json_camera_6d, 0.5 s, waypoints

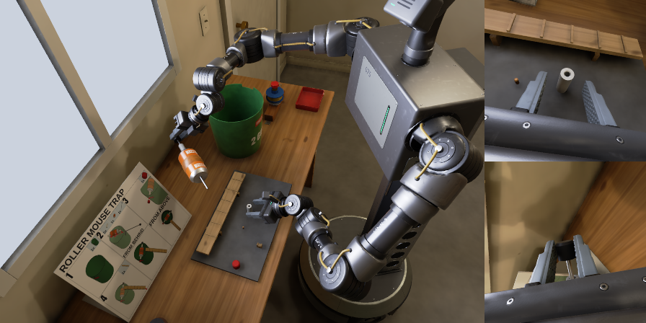R -237 -89 1285, -64 49 59, 71 9 70, 25. L 41 173 1304, -69 13 71, 43 -71 56, 50. Base. Camera 1158, -7 -64 -76
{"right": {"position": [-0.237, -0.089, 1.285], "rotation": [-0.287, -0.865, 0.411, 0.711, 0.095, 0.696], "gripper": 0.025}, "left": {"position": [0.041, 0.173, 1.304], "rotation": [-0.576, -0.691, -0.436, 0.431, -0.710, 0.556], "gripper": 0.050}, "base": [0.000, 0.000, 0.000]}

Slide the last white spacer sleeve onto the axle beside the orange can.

{"right": {"position": [-0.237, -0.089, 1.285], "rotation": [-0.287, -0.864, 0.414, 0.712, 0.097, 0.696], "gripper": 0.000}, "left": {"position": [0.024, 0.176, 1.321], "rotation": [-0.576, -0.688, -0.441, 0.427, -0.713, 0.555], "gripper": 0.050}, "base": [0.000, 0.000, 0.000]}
